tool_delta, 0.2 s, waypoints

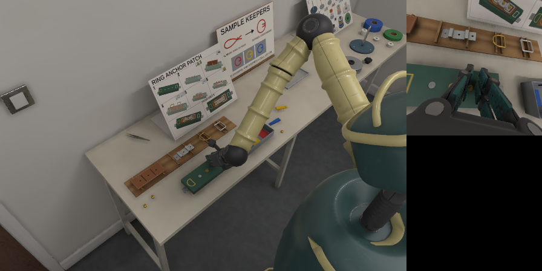R 37 1091 816, -32 80 51, 84 0 54, 15. Camera 1943, 0 75 66, 100 0 0

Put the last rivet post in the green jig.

R500500500500500500501
